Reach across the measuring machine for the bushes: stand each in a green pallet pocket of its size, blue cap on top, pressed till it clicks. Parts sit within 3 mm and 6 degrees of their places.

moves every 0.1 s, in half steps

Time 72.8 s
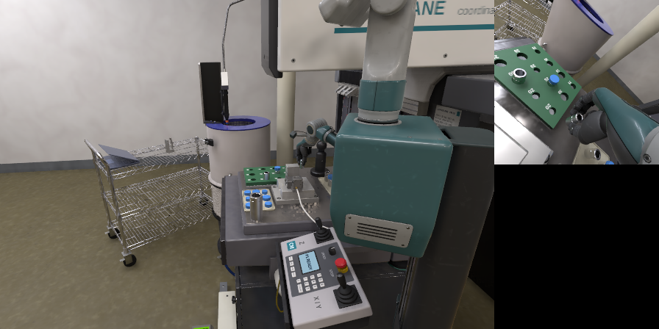C521 R561628577501600499474501596012t515534623i524561625m506562625r490542556l478541551e608597481

R425520525502482501500
R451538510502488501500
R478550503502494501500
R495548496
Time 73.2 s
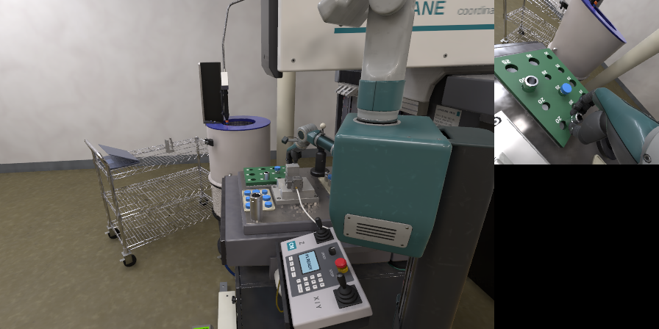C521 R552636580501600499467501594012t515534623i524561625m506562625r490542556l478541551e601596485

R498534496502498501500
R498518496
hold
R502500497
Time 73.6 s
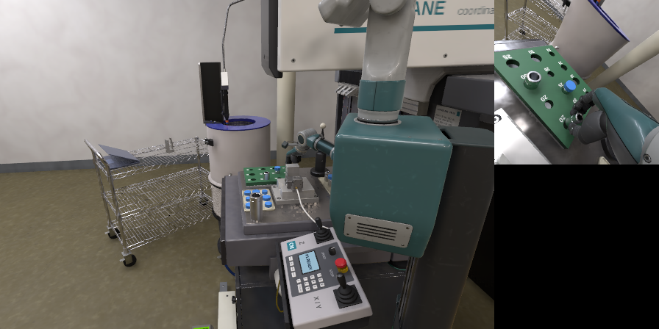C521 R552640580500600500466500594012t515534623i524561625m506562625r490542556l478541551e600598484

Rt500512497r500501500
hold
hold
hold
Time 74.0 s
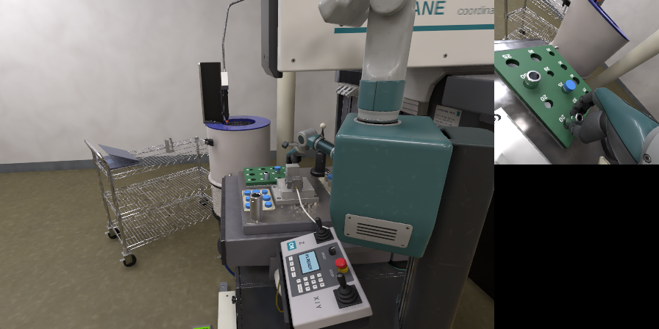C521 R552640580500600500466500594012t514534624i524561625m506562625r490543556l478541551e601598484

hold
hold
R501496496
R502496494
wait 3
R502500494501500498500
